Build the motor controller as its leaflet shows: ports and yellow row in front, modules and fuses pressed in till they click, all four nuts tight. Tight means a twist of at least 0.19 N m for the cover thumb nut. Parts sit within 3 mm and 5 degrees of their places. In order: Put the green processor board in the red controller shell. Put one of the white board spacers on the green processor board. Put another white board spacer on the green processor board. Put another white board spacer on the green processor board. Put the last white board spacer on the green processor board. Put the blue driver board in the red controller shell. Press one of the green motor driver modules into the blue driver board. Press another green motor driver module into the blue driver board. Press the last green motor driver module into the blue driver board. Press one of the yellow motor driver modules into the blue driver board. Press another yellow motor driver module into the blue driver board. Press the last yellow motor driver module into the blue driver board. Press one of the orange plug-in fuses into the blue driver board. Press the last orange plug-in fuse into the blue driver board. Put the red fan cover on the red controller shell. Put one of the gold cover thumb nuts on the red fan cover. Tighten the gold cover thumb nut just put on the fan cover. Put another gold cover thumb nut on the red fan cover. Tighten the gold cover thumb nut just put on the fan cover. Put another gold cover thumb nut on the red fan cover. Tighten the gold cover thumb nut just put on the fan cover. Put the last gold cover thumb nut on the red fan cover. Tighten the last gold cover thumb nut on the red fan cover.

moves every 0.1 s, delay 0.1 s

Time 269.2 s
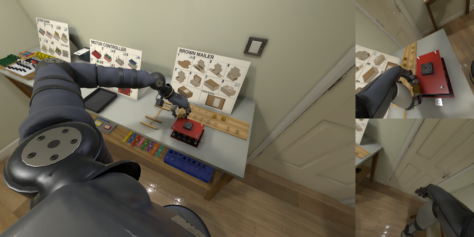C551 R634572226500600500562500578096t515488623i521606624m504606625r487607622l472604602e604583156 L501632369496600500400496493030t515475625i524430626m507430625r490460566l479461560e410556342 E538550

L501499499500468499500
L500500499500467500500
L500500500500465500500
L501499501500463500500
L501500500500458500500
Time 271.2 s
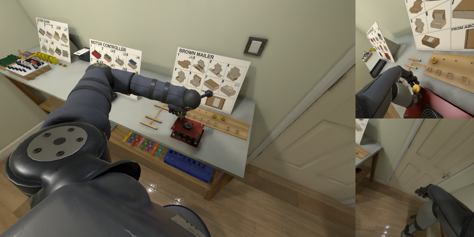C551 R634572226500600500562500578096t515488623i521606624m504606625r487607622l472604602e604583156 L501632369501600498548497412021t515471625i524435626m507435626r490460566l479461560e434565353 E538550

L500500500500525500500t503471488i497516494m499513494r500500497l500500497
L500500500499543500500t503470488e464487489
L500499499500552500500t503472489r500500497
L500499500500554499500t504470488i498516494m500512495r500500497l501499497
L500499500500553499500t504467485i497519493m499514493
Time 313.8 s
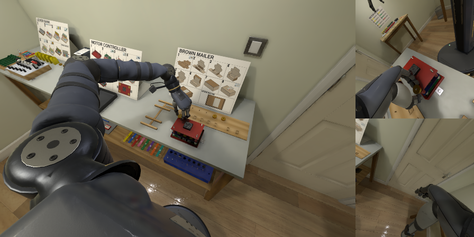C551 R634572226500600500562500578096t515488623i521606624m504606625r487607622l472604602e604583156 L501632369498600502430497571022t515472624i524435626m506434625r490460566l479461559e424558350 E538550

L500500500500504500500t500496500m500501500
L499500500500508500500t500494499i499504499m500504499
L499500500500524500500t502478492i498510496m500510495r500500498l500499498e520500508
L500500501500537500500t504466484i497517493m500517491r500500497l501500497
L501500501500528500500t503465483i497518492m499518491
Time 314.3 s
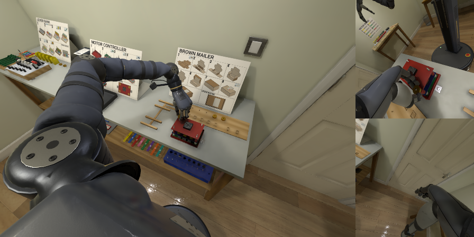C551 R634572226500600500562500578096t515488623i521606624m504606625r487607622l472604602e604583156 L501632369499600503451497587017t517469624i524437626m506437625r490460565l479461558e428558352 E538550

Lt500465483i497521492r500500497l501500498
L499499499t497465482i497523491r500500497l500500498
Lm501516492l500500498
Lt496467483i497521491r500500497l500500498
Lt495469485i497517493l500499498
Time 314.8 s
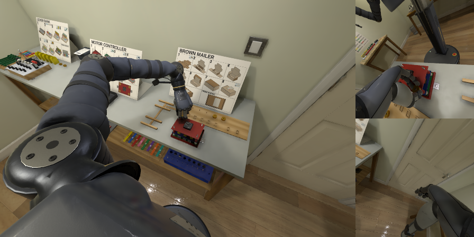C551 R634572226500600500562500578096t515488623i521606624m504606625r487607622l472604602e604583156 L501632369499600503466497594012t522465623i524439625m504438624r490460561l479461555e434559354 E538550

L502499500t493471486i497516493m501516492r500499497l500499498
L503498500t492472487i497515494m500514494l500499498
Lt491474488i496513495m500513494l500499498
L503498500500501500500t490475489i496512496m500512495r499499498
Lt490477490l500499499
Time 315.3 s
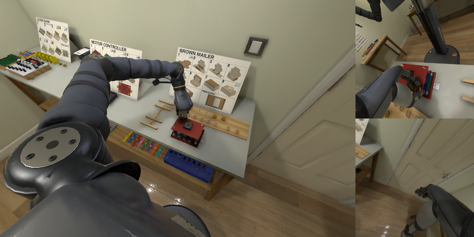C551 R634572226500600500562500578096t515488623i521606624m504606625r487607622l472604602e604583156 L501632369499600502465497594013t521466623i525439625m505438625r490459557l479459552e434559354 E538550

Lt490477490r499499499
L503499500500503500500t489478490r500498499
L503499500500520499500i497512495
L503499500500534499500t488476489i498513495e528499507
L504499501500527500500t488474488i498514495m500514494
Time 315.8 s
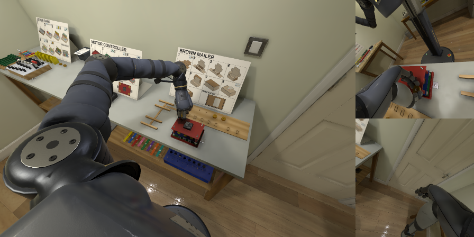C551 R634572226500600500562500578096t515488623i521606624m504606625r487607622l472604602e604583156 L501632369500600502483498599014t522467623i524438625m505438625r490457556l478458551e437559354 E538550

Lt487471486i498515494m500515493
Lt487469485i496516494
L501499499t495470486
L501499499501505500500
L502499499501521500500t496471487
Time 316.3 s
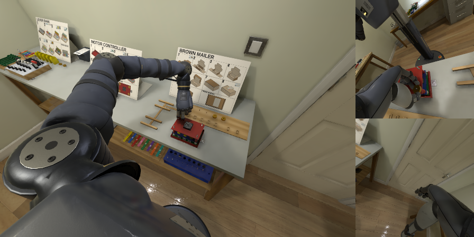C551 R634572226500600500562500578096t515488623i521606624m504606625r487607622l472604602e604583156 L501632369500600502500498600015t514467623i524437625m505438625r490457556l478458551e442558355 E538550

L502499499500535500500
L502499499500527500500
R500500500 L500499499t495469486i497522492m501514493
Lt512479491i497520493m500511495
L498500504500501500500t512489496i498517494m500510496
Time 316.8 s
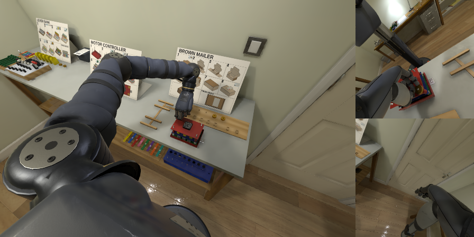C550 R634572226500600500562500578096t515488623i521606624m504606625r487607622l472604602e604583157 L502631369501600503534497594000t505451617i523439625m505443623r490457556l478458551e448559357 E538550

Lt511493499i499514496m500509497
Lt511496500i499513496m500508497
Lt509499502i498512497m500506498
L497498505t508506503i498507497m500502498r500501502l500501501
L497496505t506517505i499498499m500494500r500501503l500501503
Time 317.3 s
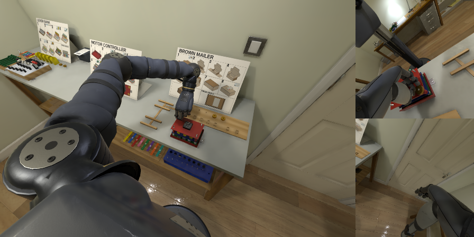C550 R634572226500600500562500578096t515488623i521606624m504606625r487607622l472604602e604583157 L502631369501600502535498594000t507449618i525439626m506443625r490457556l478458551e448559357 E538550

L498493505t505525506i500492499m500489500r500503508l501503506
L498492505t505527507i500491500m500489501r500502505l501502507
L500494501t504516503i500493500r500501503e499495500
R500500499 L500495499t503506501r500500502e499495500
L500497499r500500502e500497500
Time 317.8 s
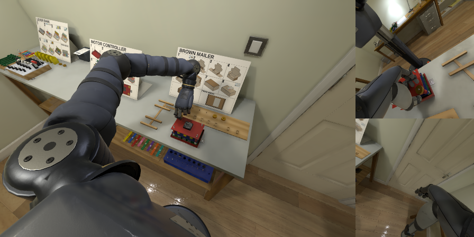C551 R634572226500600500562500578096t515488623i521606624m504606625r487607622l472604602e604583156 L502628369501600502535497594031t513477625i524430625m506430625r490460562l479461558e448557356 E538550

Lr500500502l500500501
Lr500500502
Lr500500502
hold
hold
hold
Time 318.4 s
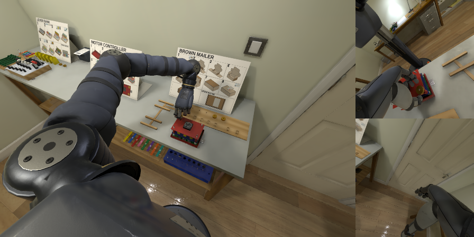C551 R634572226500600500562500578096t515488623i521606624m504606625r487607622l472604602e604583156 L502628369501600502535497594032t515477625i524430625m506430625r490460566l478461560e448557356 E538550

hold
L499500500
hold
L499500500
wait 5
L500499500
hold
L500498500500499500500
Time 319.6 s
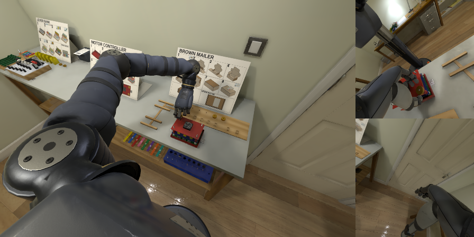C551 R634572226500600500562500578096t515488623i521606624m504606625r487607622l472604602e604583156 L501628369501600502535497594032t515477625i524430625m506430625r490460566l478461560e447557356 E538550

L500494502500495500500
L501489505500488500500
L503492511500477500500
L505497516500467500500
L505500518499462500500e489501498
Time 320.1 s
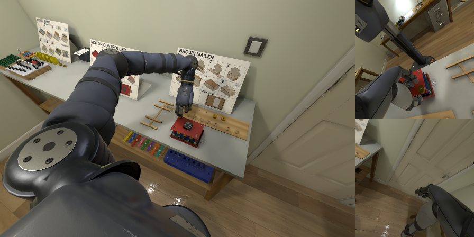C551 R634572226500600500562500578096t515488623i521606624m504606625r487607622l472604602e604583156 L502625372500600503517497598032t515477625i524430625m506430625r490460566l478461560e446556356 E538550

L505500519499460500500e486498497
L505500519500460499500
L505500519500460499500
L505500519500459499500
L505500519500459499500
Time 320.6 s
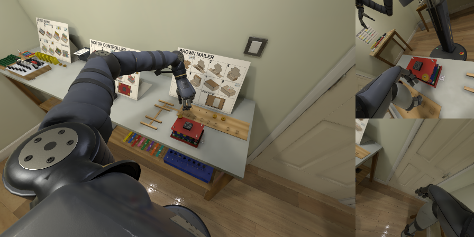C551 R634572226500600500562500578096t515488623i521606624m504606625r487607622l472604602e604583156 L505625382499600501447498585032t515477625i524430625m506430625r490460566l478461560e438557355 E538550

L505500519500460499500e480496495
L505500519500460499500e479493493
L505499518501460499500e482493495
L505500518501460500500
L506501518501460499500
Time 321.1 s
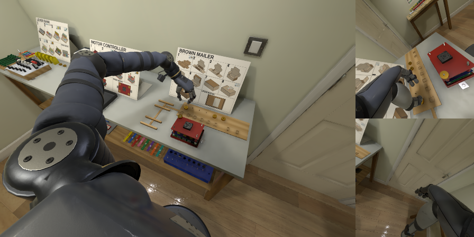C551 R634572226500600500562500578096t515488623i521606624m504606625r487607622l472604602e604583156 L507625392499600500403499526032t515477625i524430625m506430625r490460566l478461560e428555352 E538550

L505504517501461499500
L505513515501465499500
L505523513501471499500e508495504
L503530509500480500500
L502530505501489500500
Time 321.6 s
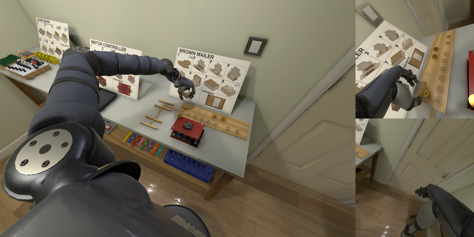C551 R634572226500600500562500578096t515488623i521606624m504606625r487607622l472604602e604583156 L510630401500600499408500461032t515477625i524430625m506430625r490460566l478461560e427552352 E538550

L500528502501495500500
L500522500501498500500
L500512500
L500504500
L500500500500500500500
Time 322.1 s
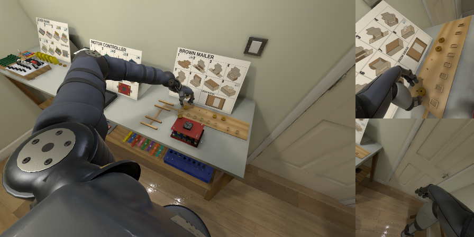C551 R634572226500600500562500578096t515488623i521606624m504606625r487607622l472604602e604583156 L511642402500600500413500451032t515477625i524430625m506430625r490460566l478461560e431555353 E538550

hold
L500501500
L500507500
L501514500
L501517500
L500515500
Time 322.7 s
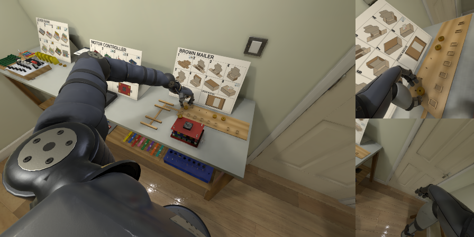C551 R634572226500600500562500578096t515488623i521606624m504606625r487607622l472604602e604583156 L511645402500600500413500451032t515477625i524430625m506430625r490460566l478461560e432557353 E538550

L499509500
hold
hold
Lt500495500i500503500m500505500
Lt500494500i500504500
